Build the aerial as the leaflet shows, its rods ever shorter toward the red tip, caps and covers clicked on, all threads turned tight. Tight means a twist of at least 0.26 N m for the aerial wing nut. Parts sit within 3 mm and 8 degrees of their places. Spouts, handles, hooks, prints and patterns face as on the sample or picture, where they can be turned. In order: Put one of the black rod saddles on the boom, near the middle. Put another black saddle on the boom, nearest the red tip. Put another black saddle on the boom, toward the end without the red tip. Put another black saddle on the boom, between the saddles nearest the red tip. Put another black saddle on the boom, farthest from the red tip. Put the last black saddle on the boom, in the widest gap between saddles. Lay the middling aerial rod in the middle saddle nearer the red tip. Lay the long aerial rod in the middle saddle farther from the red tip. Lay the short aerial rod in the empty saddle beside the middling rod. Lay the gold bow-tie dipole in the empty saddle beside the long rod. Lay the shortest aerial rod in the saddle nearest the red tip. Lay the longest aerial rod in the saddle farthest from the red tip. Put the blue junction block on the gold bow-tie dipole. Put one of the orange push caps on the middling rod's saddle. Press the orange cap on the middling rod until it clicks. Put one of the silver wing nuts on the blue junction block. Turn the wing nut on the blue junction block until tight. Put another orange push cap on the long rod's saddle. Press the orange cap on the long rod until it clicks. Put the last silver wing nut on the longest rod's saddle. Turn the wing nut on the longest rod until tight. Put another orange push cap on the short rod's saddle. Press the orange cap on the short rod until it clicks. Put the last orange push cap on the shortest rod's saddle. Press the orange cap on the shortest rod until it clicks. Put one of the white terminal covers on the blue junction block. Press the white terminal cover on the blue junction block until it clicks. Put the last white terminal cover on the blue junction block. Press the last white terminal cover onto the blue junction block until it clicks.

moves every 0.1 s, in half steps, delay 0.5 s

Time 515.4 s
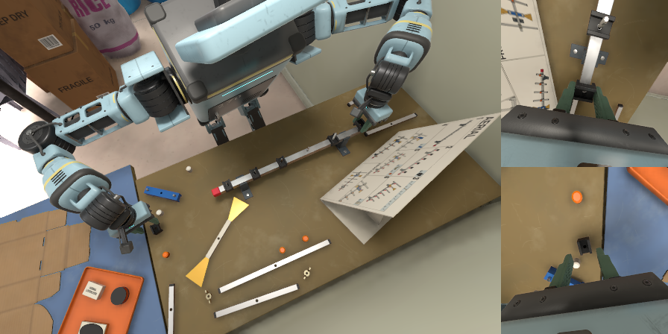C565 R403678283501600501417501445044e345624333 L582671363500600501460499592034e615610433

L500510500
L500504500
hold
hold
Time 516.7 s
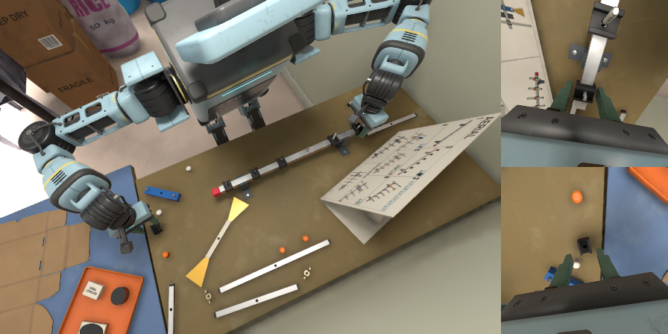C565 R403678283501600501417501445044e345624333 L582677363500600501460499592045e615611432

L561458513e496500541
L582484518e495512545
L594504518e495516543
L597518521
L597526521
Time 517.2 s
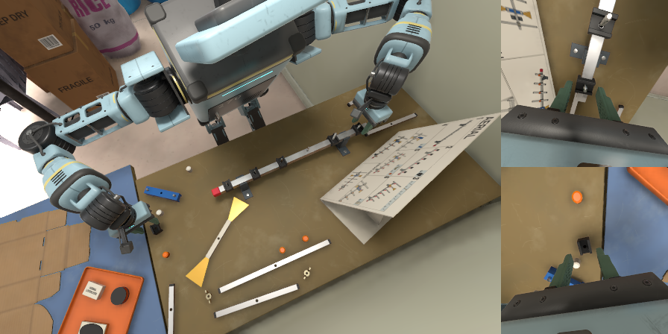C565 R403678283501600501417501445044e345624333 L585668363500600501460499592045e614609435

L587534518
L576536516
L554538510
L530534506
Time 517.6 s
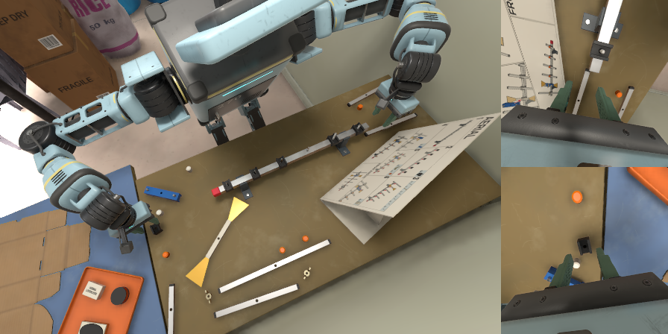C565 R403678283501600501417501445044e345625333 L605668368499600501460499592045e613612444

L511520502
L503508499
hold
hold
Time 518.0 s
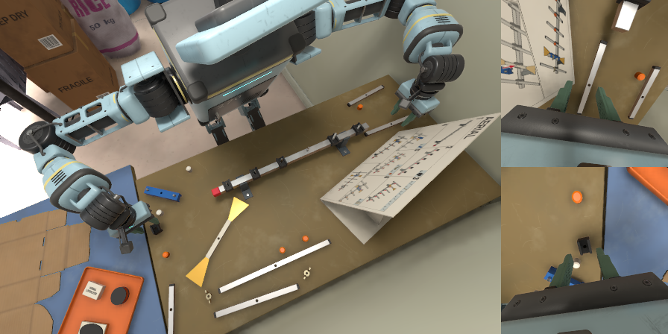C565 R403678283501600501417501445044e345625333 L622677371499600501460499592045e613615447

hold
hold
hold
L497498501
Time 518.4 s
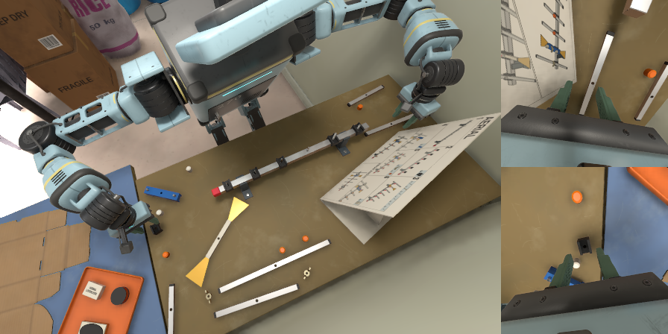C565 R403678283501600501417501445044e345625333 L622678371500600501460499592045e613616447

hold
L500500500
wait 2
L509500487
L519502472
L524502465
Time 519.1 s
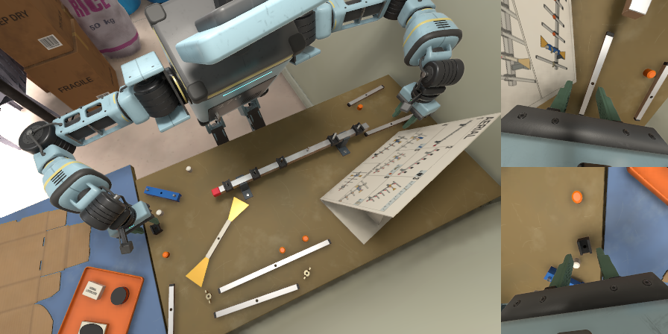C565 R403678283501600501417501445044e345625333 L622678371500600501460499592045e613616447

L523500467e504486462
L524502465
L525504464
L524504465
L524504465
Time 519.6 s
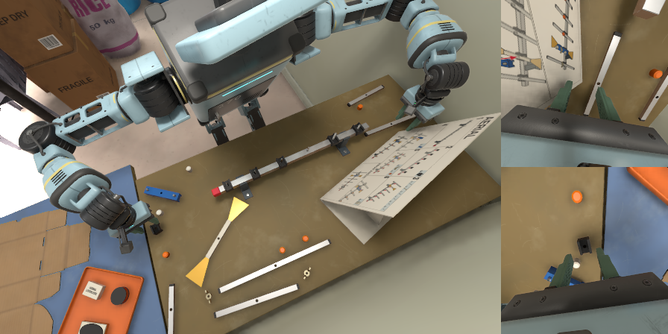C565 R403678283501600501417501445044e345625333 L625678367499600501460499592044e614615442

L524504465
L523504467
L516506477
hold
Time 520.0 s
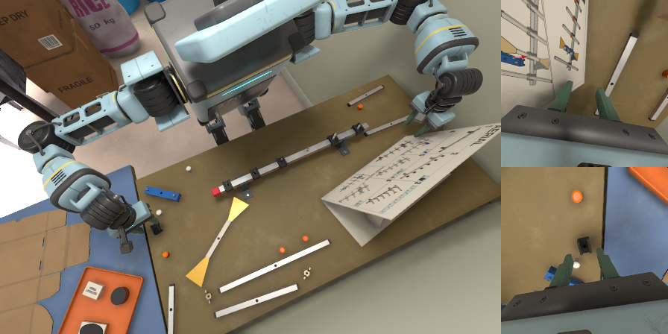C565 R403678283501600501417501445044e345624333 L630678360500600501460499592044e615613434

hold
hold
L507506490
L514506480502502501500
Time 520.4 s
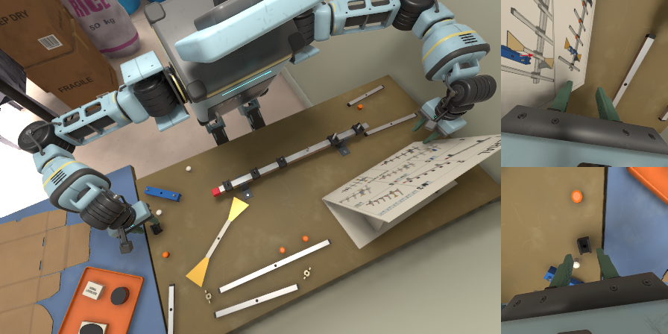C565 R403678283501600501417501445044e345624333 L635678353500600501460499592044e615612427

L516506477
L512506479
hold
L501506498
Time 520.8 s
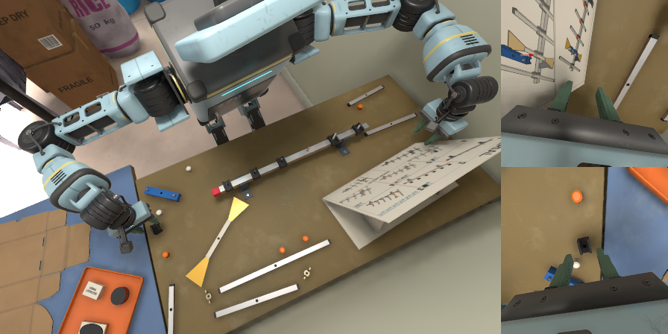C565 R403678283501600501417501445044e345624333 L635678352500600500460500592044e615612426

L495496511
L490486522
L493486517
L497494508
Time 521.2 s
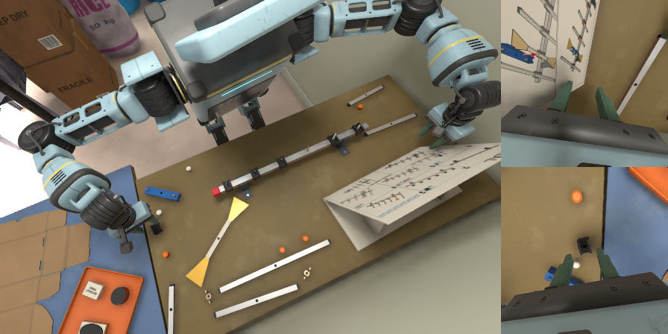C565 R403678283501600501417501445044e345624333 L637678349500600501460499592044e615612421

hold
hold
R500518500
R499536502499500502500
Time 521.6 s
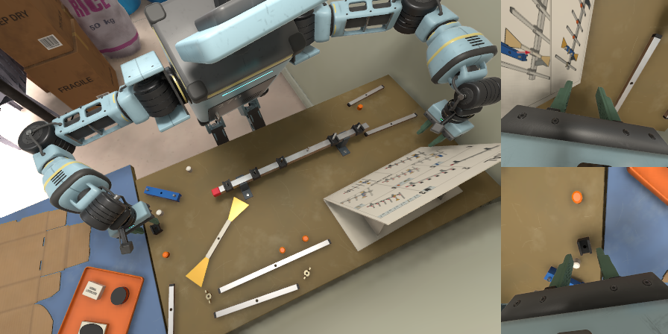C565 R403678283501600501417501445044e345624333 L636676352500600501461499592045e615612425

R498544499
R500542500
R500534500
R500524500e499506502
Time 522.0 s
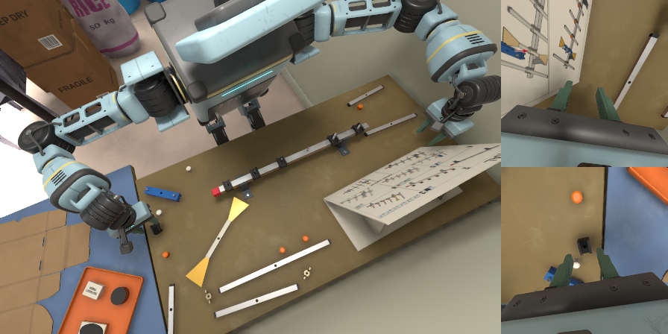C565 R403679283500600501417501445044e345624333 L636676352500600501461499592045e615612425

R500512500 Le498492499
hold
hold
hold
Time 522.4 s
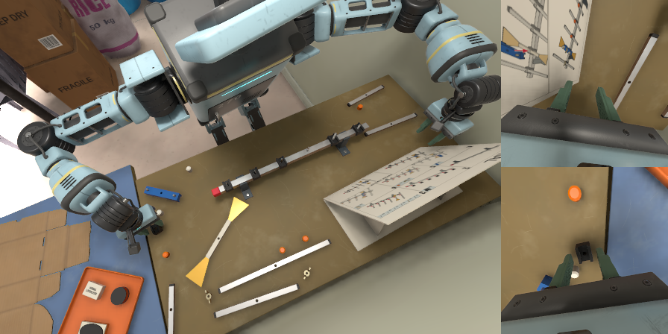C565 R403688283500600501417500445044e346624332 L636676352500600501461499592045e615612425

R500500500500500500460
R500500500500500500460
R500500500500500500460
R500500500500500500472
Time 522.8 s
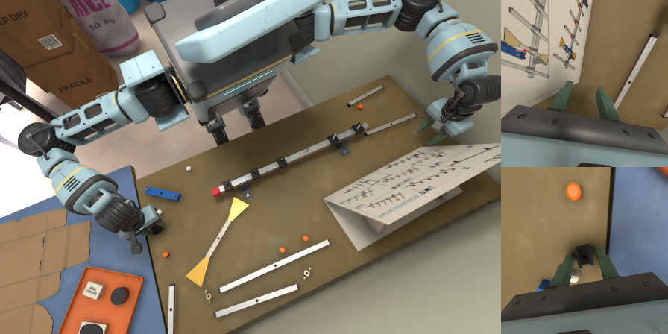C565 R403690283500600501416500445044e346624332 L636676352500600501461499592045e615611425

hold
hold
R500474500 L499476504
R506448502 L497456512500500500487
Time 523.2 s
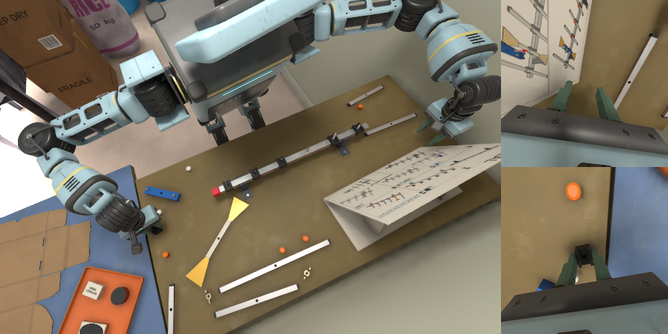C565 R403690283500600501416500445027e346624332 L636676352500600501461499592045e615611425

R533442515500502500500 L492464540498502499500
R563446529500504500500 L487488571
R580452538 L484510586500502500500
R588460541502502501500 L483526588502504501500
R591468541501504498500 L484536579
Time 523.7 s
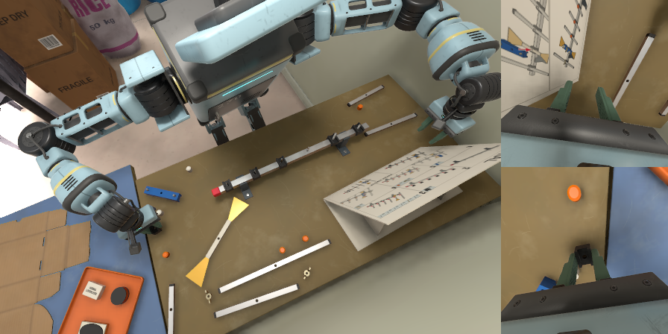C565 R404683283500600500416500445027e345624332 L635670354500600501461499592032e615609426

R593470542501504498500 L487542564500504500500
R591472543e559468424 L491542542e491516530
R593476542500504500500 L494536523
R593478542e581458427 L499520509
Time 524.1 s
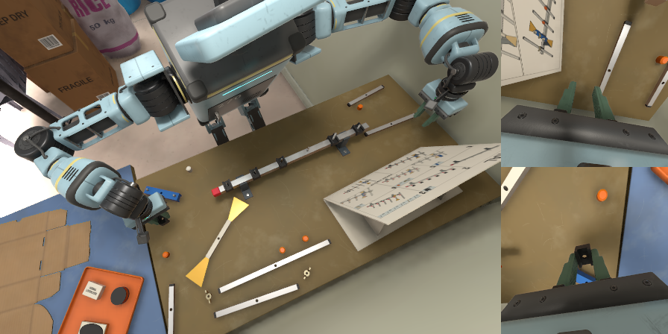C565 R419674290499600500415500447027e350621323 L632672370500600501463499593032e613614444

R593480542501504498500e588456432 L499508504
R593478542e598454439
R594480543501504498500
R594484543
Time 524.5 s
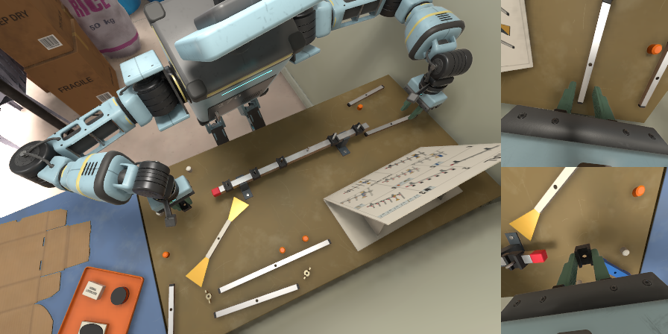C565 R439668300499600500414499449027e363614306 L630680380500600500464500593032e611617454

R594486543500504500500
R594486543e619464472
R594488543501502498500e615466484
R594490543501504498500e615472494
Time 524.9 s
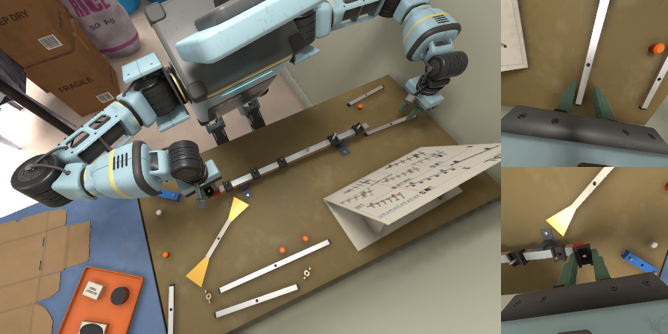C565 R459663309499600500413499452027e385604292 L630681380500600501464500593032e611618455

R593492545
R596494544498502499500
R596496544498504499500
R596498544501504498500e605492524
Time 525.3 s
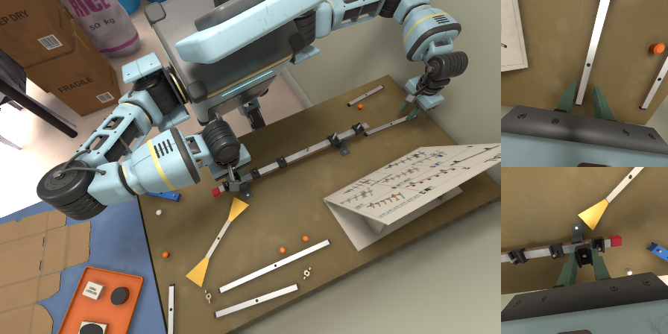C565 R480660318499600501411499454027e412597286 L630681380500600501464499593032e611618454

R594500543e599496529
R594502543501502498500e597500535
R594506543500504500500e594504540
R587512540498504499500e587510543
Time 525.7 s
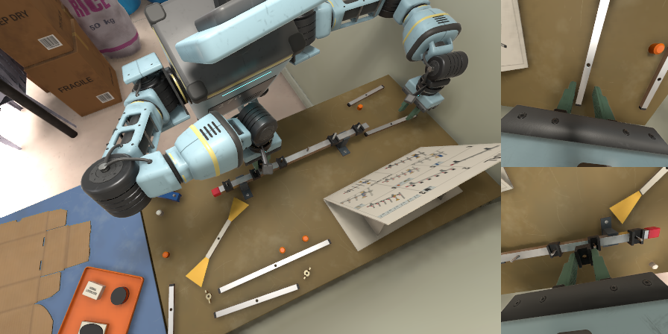C565 R501659328498600500410499456027e437594287 L630681380500600501464499593032e611618454

R577516536e572512540
R558520525499502497500
R539520517501502498500
R519512508
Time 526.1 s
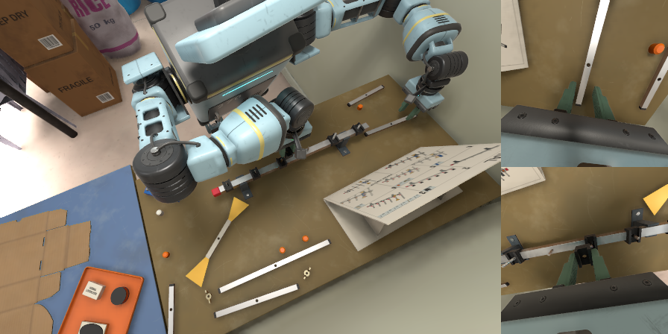C565 R522659337498600501409499458027e459594295 L630681380500600501464499593032e611619454

R504506501
hold
hold
R501508498
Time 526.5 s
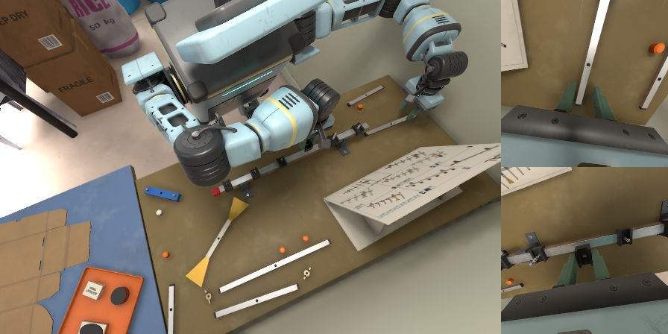C565 R535663343499600501408499460027e472597302 L630681380500600501464499593032e611619454

R501516498
R498518499
R498512499
R500510500
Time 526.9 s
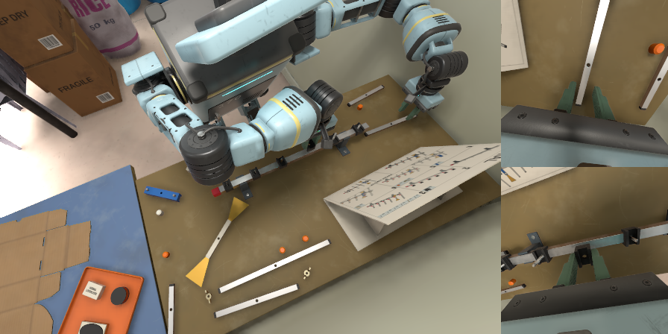C565 R536664343499600501408500460027e472597302 L630681380500600501464499593032e611619455

R500512500
R500516500
R500520500
R500524500
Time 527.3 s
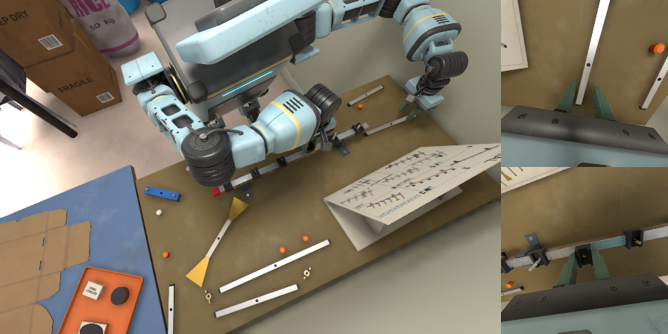C565 R536668343499600501408500460027e472599302 L630681380500600501464499593032e611619455

R500522500
R500516500
R500510500
R500506500
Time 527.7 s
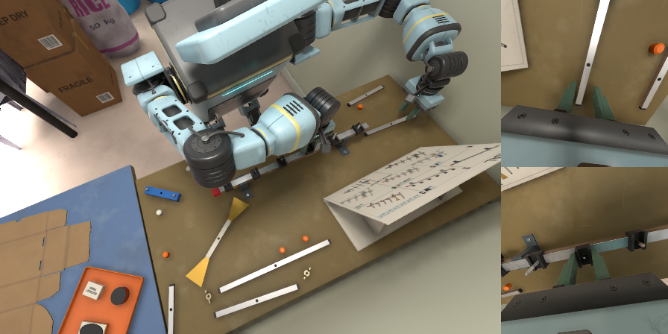C565 R536671343499600501408500460027e473601302 L630681380500600501464499593032e611619455

hold
hold
R500504500500500500511
hold
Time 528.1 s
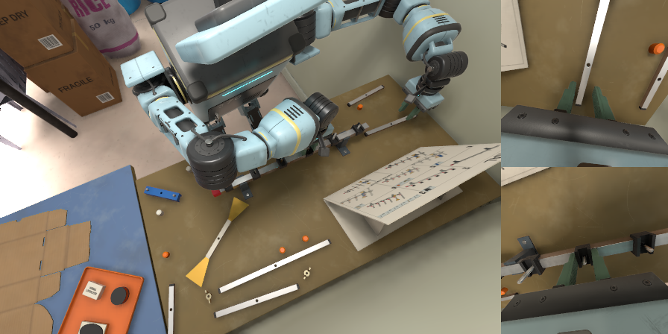C565 R536674343499600501408500460027e474603302 L630681380500600501464499593032e611619455

hold
hold
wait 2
L500518500
L498538499
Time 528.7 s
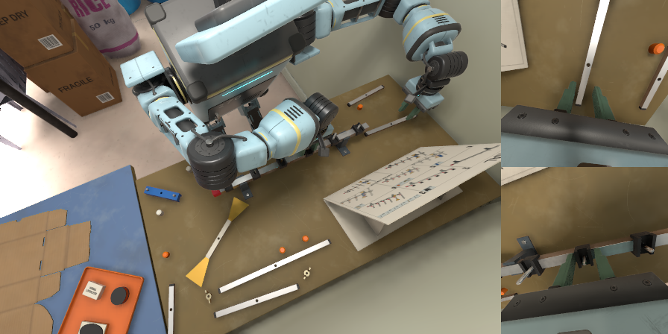C565 R535674343499600501408500460037e473603302 L630681380500600501464499593032e611619454

L498544499e505500493
L500542500e505498493
L500534500499502502500
L499526502
L500512500500500500500
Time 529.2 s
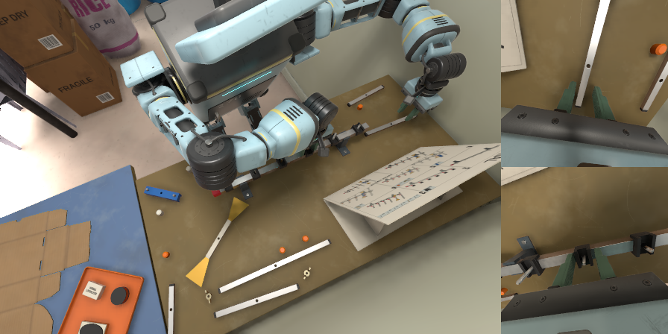C565 R535674343499600501408500460037e473603302 L630685380500600501464499593032e611619454

hold
hold
hold
L500500500500500500468
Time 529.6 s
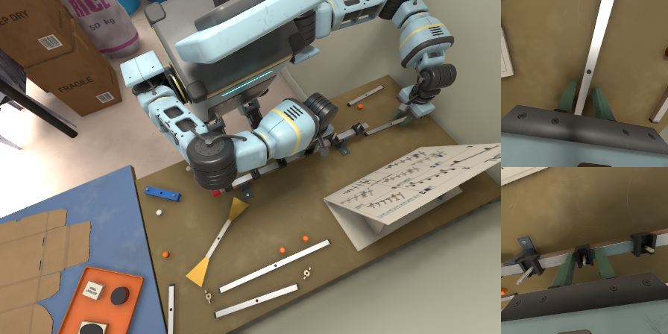C565 R536674343499600501408500460037e473603302 L630692380499600501465499594032e611619453

hold
hold
hold
hold
hold
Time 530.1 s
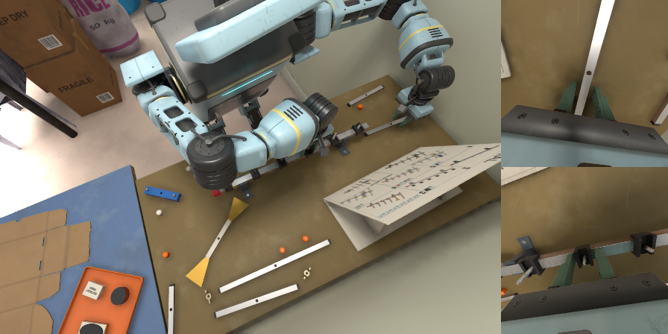C565 R536674343499600501408500460037e473603302 L630693380500600501465499594027e611619453

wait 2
R498482492500504500500 L497476501
R496462478500510500500 L489452502500504500500
R486464449500520500500 L453450504500516500500
R480480423500530500494 L419462505500528500500
R476490408500534500500e448490469 L401466502500534500500
R474494404500536500500e447492471 L399464499502534501500
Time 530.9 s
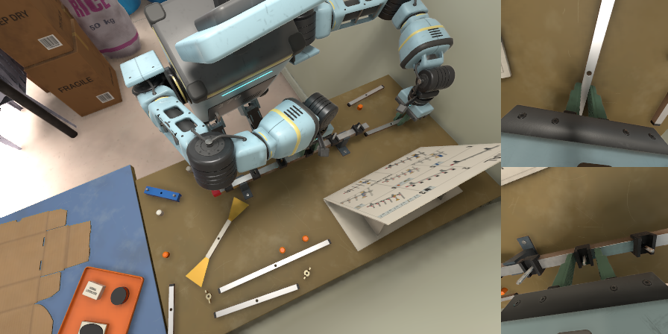C565 R535674343499600501408500460038e473602301 L629692380500600501465499594014e611619453

R471498408500536500500e448494474 L401464493502534501500
R471500408499534502500e453500477 L400462487501536503500
R470500409499534502500 L400462480501536503500
R467502410500534500500 L402462474502534501500e516468445
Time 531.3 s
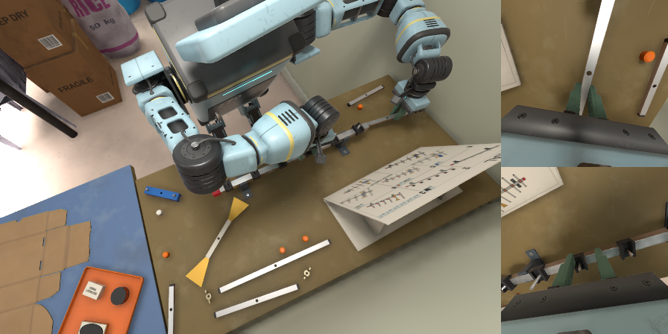C565 R532668330499600501403500477032e464599296 L617683381500600500479500598014e610619458

R466504409500534500500 L404462463500534500500e516454424
R464504407500536500500 L406464457499536502500
R463506409500536500500 L409468452501536503500
R463504412498534499500 L413468447502534501500
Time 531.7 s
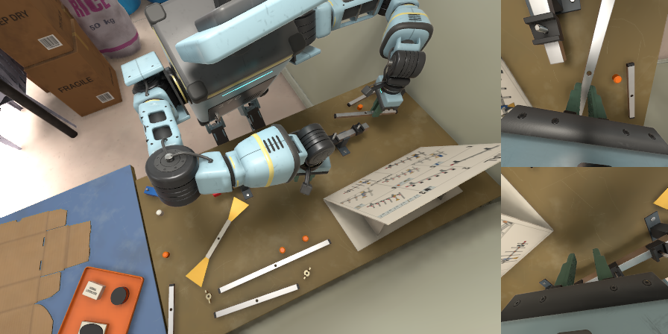C565 R525668308499600501400499507032e452599290 L593673379500600501509499600014e611617453

R461506412497534501500 L413472440500534500500e491452379
R458508413499534502500 L414478438499534502500e480452384
R457508415500534500500 L413484440499534502500
R456508416500536500500 L413490440499536502500
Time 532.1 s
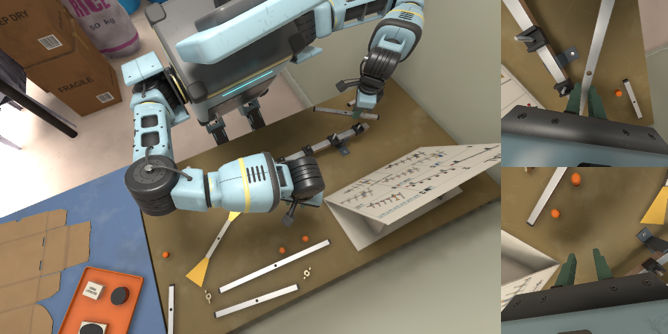C565 R519668290499600502405499530032e443601286 L575666371500600501532499595014e614607434

R453508417498536499500 L410498440499536502500
R453510417498534499500 L411502439500534500500e447484391
R450512417500534500500 L415506437500534500500e439488398
R446514419500534500500 L417508433499534502500e436500405
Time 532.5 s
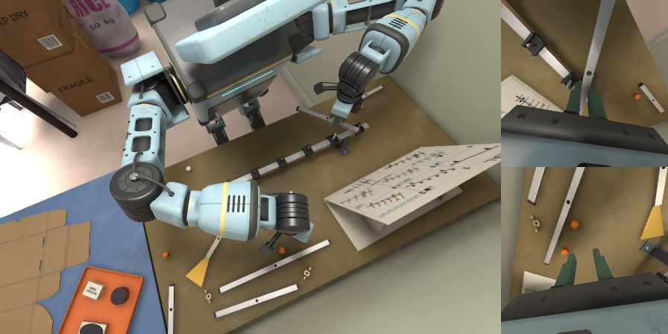C565 R509670269499600502417499556032e435603284 L553660357500600501558499582014e610597408

R444514423499534502500 L424512433499534502500e438508416
R444516425497534501500 L432514434499532502500
R445520431498532499500 L448512442500526500500
R447524437500530500500 L463510455500518500500
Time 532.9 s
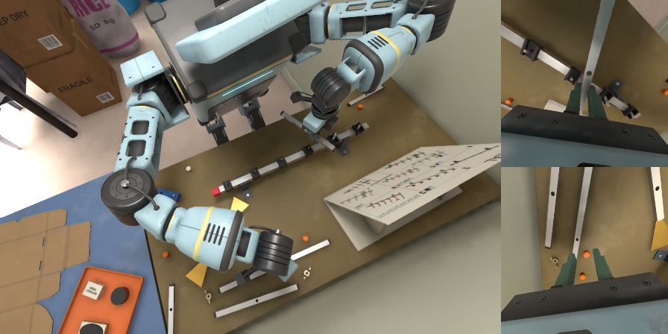C565 R500672253500600502433499574032e431607283 L536660345501600501575499566014e598594384

R458526454500526500500 L481504475497510501500
R474524475499518502500
R488514489497510501500
hold
